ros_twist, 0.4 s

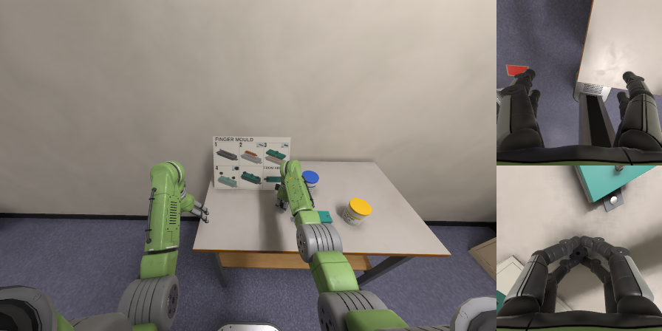R 623 -169 18, 0 0 -100, -89 45 0, 0, tips 18 -4 145, 18 8 145, -18 8 146, -18 -6 146. L 467 251 138, 0 0 -100, 16 -99 0, 126, tips 18 74 147, 18 -74 147, -18 -74 147, -18 74 147. Base. Camera 118 2 746, 74 1 -67, 2 -100 0

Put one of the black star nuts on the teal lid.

right_twist: {linear: {x: -0.002, y: -0.001, z: 0.031}, angular: {x: 0.00, y: 0.00, z: 0.00}}
right_gripper: {position: 0.000}
right_thumb: {thumb_x: 0.001, thumb_y: -0.003, thumb_z: 0.004}
right_index: {index_x: 0.000, index_y: 0.009, index_z: 0.004}
right_middle: {middle_x: 0.000, middle_y: 0.009, middle_z: 0.007}
right_ring: {ring_x: 0.000, ring_y: -0.004, ring_z: 0.003}
left_twist: {linear: {x: 0.000, y: 0.000, z: 0.000}, angular: {x: 0.00, y: 0.00, z: 0.00}}
left_gripper: {position: 0.126}
left_thumb: {thumb_x: 0.000, thumb_y: 0.000, thumb_z: 0.000}
left_index: {index_x: 0.000, index_y: 0.000, index_z: 0.000}
left_middle: {middle_x: 0.000, middle_y: 0.000, middle_z: 0.000}
left_ring: {ring_x: 0.000, ring_y: 0.000, ring_z: 0.000}
cmd_vel: {linear: {x: 0.000, y: 0.000}, angular: {z: 0.000}}
